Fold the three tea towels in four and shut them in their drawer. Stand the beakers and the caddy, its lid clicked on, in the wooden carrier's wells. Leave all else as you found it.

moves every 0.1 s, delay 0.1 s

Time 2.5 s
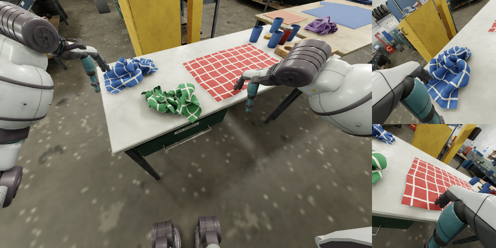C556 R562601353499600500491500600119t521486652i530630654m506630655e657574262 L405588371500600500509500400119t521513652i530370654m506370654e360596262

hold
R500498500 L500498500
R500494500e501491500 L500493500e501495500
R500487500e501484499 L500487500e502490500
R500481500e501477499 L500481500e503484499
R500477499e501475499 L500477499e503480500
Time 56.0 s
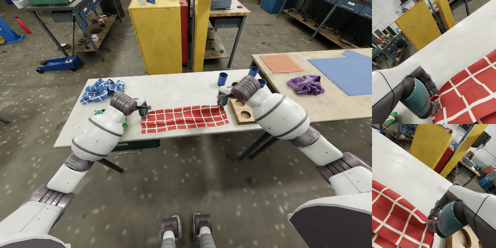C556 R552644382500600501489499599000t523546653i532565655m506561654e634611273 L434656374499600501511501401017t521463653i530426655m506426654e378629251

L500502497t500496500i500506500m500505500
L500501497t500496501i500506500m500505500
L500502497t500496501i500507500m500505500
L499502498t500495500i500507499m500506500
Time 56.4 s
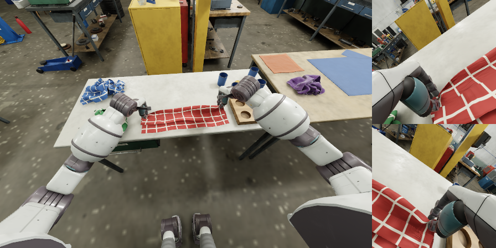C556 R552644382500600501489499599000t523546653i532565655m506561654e634611273 L434656373499600501511501401007t521459653i530432655m506431655e378629250

Lt500494500m500506500
Lt500493499m500505499
Lt500497499m500501499
Lt502486496i499512496m501505498
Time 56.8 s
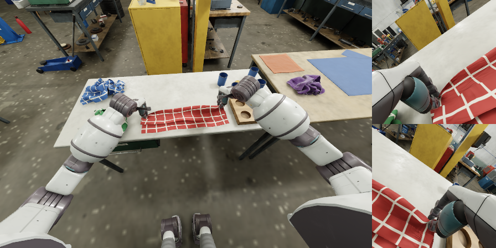C556 R552644382500600501489499599000t523546653i532565655m506561654e634611273 L434656372500600501511501401000t521456654i530435656m506438655e378629250

Lt503476491i499519492m501508496
Lt504468487i499524490m501510495
hold
hold
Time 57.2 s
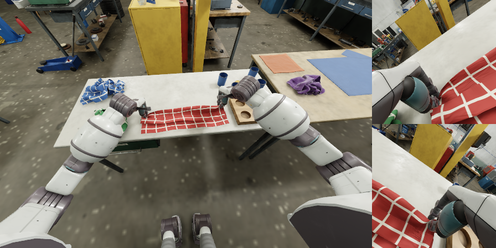C556 R552644382500600501489499599000t523546653i532565655m506561654e634611273 L434656372500600502511502401000t521453653i531437655m506441654e378629250

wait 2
Li500523490
hold
L499502499
R500499500 L500497497499500500500
R500498499 L500491495
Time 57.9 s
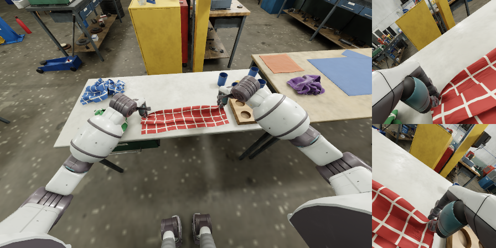C556 R552644382500600501489499599000t523546653i532565655m506561654e634611273 L434656372500600502511502401000t520452653i529437655m506440654e378629250

R500496497 L501482492499500500500
R500494494499500500500 L501476490
R501492492 L501474488499500500500
R501491492498500500500 L501475487
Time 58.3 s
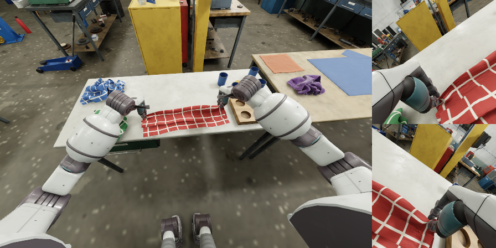C556 R552643381500600501489499599000t523546653i532565655m506561654e635610273 L434649369500600501511501401000t520452653i530437655m506440654e376628250

R501491491497500500500 L502476487497500500500
R501489490496500499500 L502477487495500500500
R502487488495500499500 L502478485494500499500e494491510
R502485487494500500500 L502479483494500499500
